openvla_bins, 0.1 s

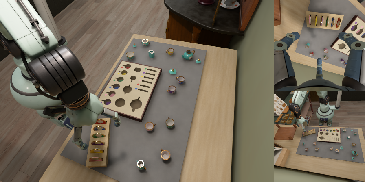R -128 110 507, 8 59 80, 40 -76 52, 114, tips 0 -66 147, 56 32 147, -56 32 147. Base. Camera 682, -8 -59 -80

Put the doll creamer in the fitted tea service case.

147 144 133 129 130 131 174 128 130 128 126 126 128 130 126 128 128 128 128
